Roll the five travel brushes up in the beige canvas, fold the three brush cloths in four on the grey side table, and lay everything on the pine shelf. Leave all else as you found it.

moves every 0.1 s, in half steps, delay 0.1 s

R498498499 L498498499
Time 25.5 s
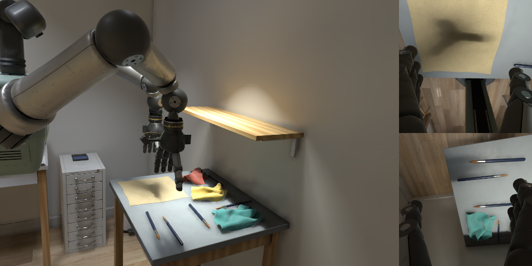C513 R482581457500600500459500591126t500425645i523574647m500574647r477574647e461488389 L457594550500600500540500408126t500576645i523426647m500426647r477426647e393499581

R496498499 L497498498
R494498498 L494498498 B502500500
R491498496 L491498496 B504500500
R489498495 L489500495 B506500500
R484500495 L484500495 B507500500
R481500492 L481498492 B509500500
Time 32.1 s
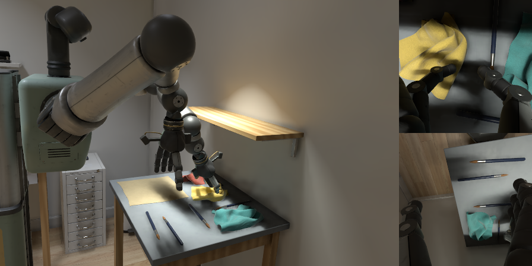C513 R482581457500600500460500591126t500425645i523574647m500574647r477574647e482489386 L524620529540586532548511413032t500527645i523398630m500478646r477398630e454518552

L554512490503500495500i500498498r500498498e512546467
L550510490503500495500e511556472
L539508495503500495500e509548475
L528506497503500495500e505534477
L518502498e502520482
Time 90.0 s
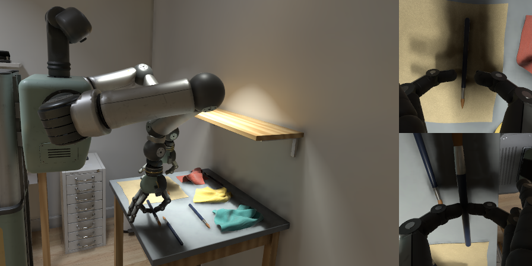C513 R466626483500600501407500462004t500487629i523577645m500509631r477577645e502513436 L465623566486595529591501542022t500521629i523397629m500481630r477397629e434511589

B500545500
B500537500
B500522500
hold
hold
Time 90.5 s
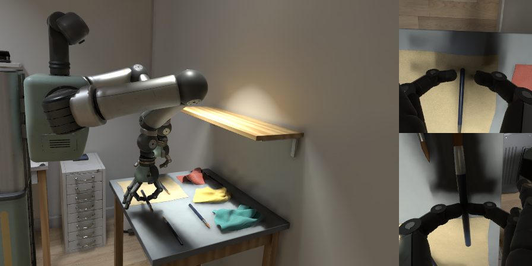C513 R457626504501600499408500462004t500487629i523577645m500509631r477577645e493513454 L456624588487595527591501542022t500521629i523397629m500481630r477397629e425511608

hold
hold
hold
hold
hold
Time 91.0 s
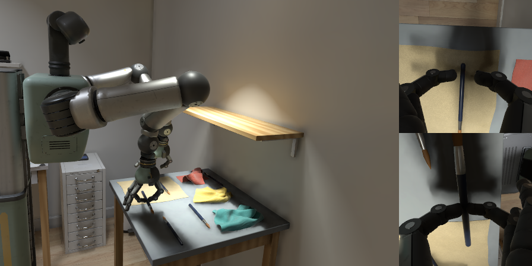C513 R458626502500600500407500462004t500487629i523577645m500509631r477577645e494513453 L457623585486595528591501542022t500521629i523397629m500481630r477397629e426511607

hold
hold
R500498514 L495494508498502499500
R503498535500498500500 L490492519498504496500
R504498553 L486490529496506495500
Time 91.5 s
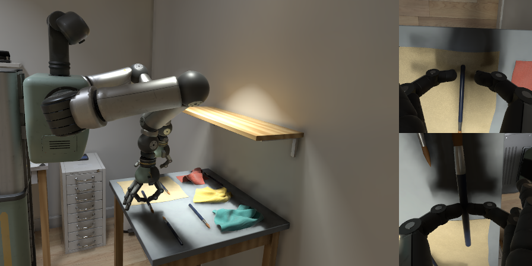C513 R458626503500600500407500462004t500487629i523577645m500509631r477577645e494513455 L457623586487595528591501541022t500521629i523397629m500481630r477397629e425511608

R505498561500498500500 L484486535496508495500
R508498565500498500500 L483484537496510495500
R508496565500496500500 L485486533496510495500
R506498564 L485486533496508495500
R506498564503498499500e485502548 L484486535496508495500
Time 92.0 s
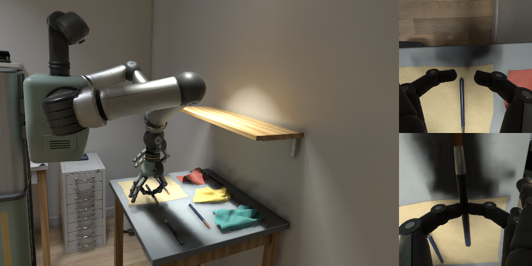C513 R460626520500600500409500459004t500487629i523577645m500509631r477577645e491514467 L453620595493597525594498534022t500521629i523397629m500481630r477397629e414508617

R507498562503498499500e484502547 L484484535496508495500
R509496563500498500500e483506548 L484484535496508495500
R507498562500496500500e482506546 L485486533497508493500
R509498563 L485486533496510495500
R506502564 L484484535496510495500e439520534
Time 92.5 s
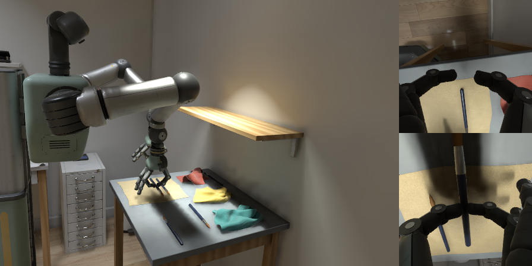C513 R462626538500600500410500457004t500487629i523577645m500509631r477577645e487515480 L449616605500598521596494527022t500521629i523397629m500481630r477397629e399507626

R503506564 L484484535496508495500
R500512562500498500500 L484486535496508495500
R498516558 L485486533496508495500
R495518552 L486486529496508495500
R495516544503500499500 L488488526496508495500
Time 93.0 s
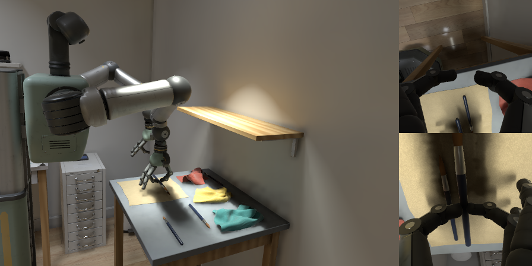C513 R463628555500600499410499456004t500487629i523577645m500509631r477577645e480519494 L446613615507598517598490519022t500521629i523397629m500481630r477397629e383510633

R494512534 L491490518
R496508524 L494492513499504497500
R498504511 L497494505
hold
hold
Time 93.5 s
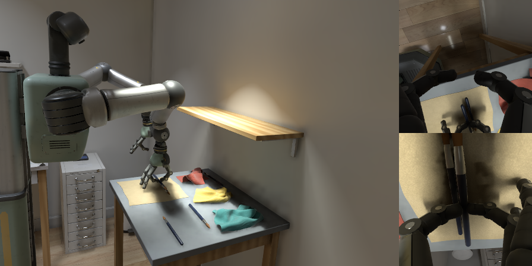C513 R462632564500600500410500456004t500487629i523577645m500509631r477577645e476523501 L444611620510598514598488514022t500521629i523397629m500481630r477397629e374512636

hold
hold
hold
R501498496
hold
hold
